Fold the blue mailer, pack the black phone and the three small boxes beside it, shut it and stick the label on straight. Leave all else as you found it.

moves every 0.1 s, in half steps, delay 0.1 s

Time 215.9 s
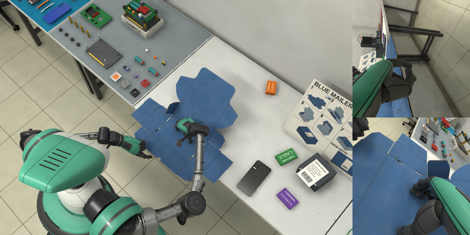C561 R481920457500600501439499580075t515501624i521592625m504591624r488593622l472594608e489871357 L429929446544577547427500568000t533422595i529390621m505460564r490463559l478462554e309889440

Rt501501500m500502502
Rt501502500
Ri500500501m500503502
hold
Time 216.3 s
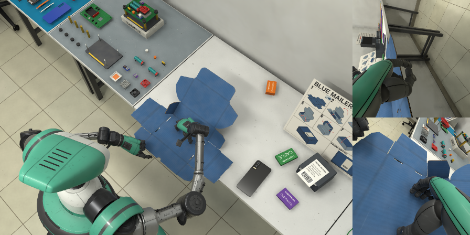C561 R481920457500600501439499580076t515501624i521592625m504590625r488593622l472594608e489871357 L429929446544577547427500568000t533422595i529390621m505460564r490463559l478462554e309889440

L502500504
Ri500499500m500504502
Rt500503501
Rt500503500i500499499
Rm499504502
Ri500501500m499505502
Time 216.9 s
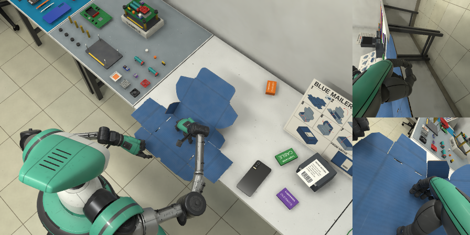C561 R481920457500600502440498580075t515501624i521591625m504591625r488593622l472594608e489871356 L429929447544577547427500568000t533422595i529390621m505460564r490463559l478462554e309889440

L507488507
L516468517
Rt501503501m499505501 L521450523
L521444523496500502500
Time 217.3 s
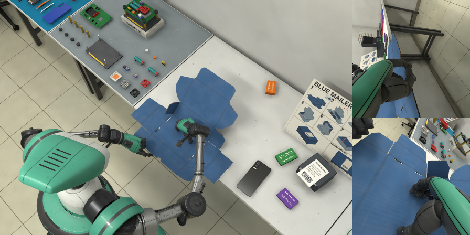C561 R481920457499600502439498580075t515501624i521592626m504591625r488593622l472594608e489871356 L431925448544577547427500568000t533422595i530390621m505460564r490463559l478462554e310889442

L522440525494500506500
Rt501503501m500505501 L527442528491498506500i497500500
L535448535491498506500i495500500
Rm501505501 L540456541490498508500i494500500
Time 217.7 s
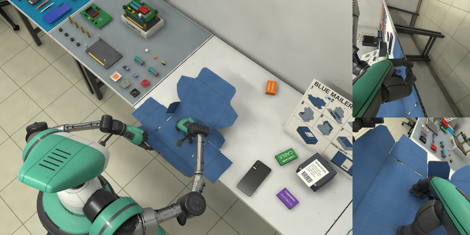C561 R481920457500600502440499580074t515502625i521592626m503592625r488593622l472594608e489871356 L435914452541580543428500569000t533422595i533391621m505460564r490463559l478462554e316888448

Rt501502500 L544466546490496508500i493500500e569512526
Ri500499500m501501500 L550478549490496508500e572512521
Rt501506500i500497500m501498500 L550490552489498510500i494501501e573508519
Rt501508500i500495500m501497500 L551500555489498510500
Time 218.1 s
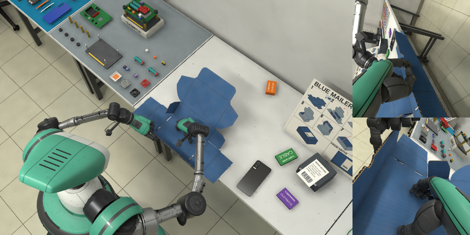C561 R481920457500600501440499580074t515503625i521592626m503592625r488593622l472594608e489871356 L443909461536585538428500569000t533422595i530390621m505460564r490463559l478462554e329889454

Rt501507500m501498500 L548514551489496510500
Rt500506500i500498500 L546528547489496510500i495502501
Rt500504500i500499500 L535528538491498506500
Rm501499501 L521518523i496503501
